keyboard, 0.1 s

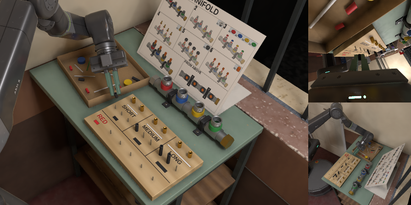R -72 775 793, 26 61 -75, 96 -25 13, 9. Base. Camera 855, 5 72 70, 100 -7 0

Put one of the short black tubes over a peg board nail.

> f2 s2 k2 q3 j3 x9
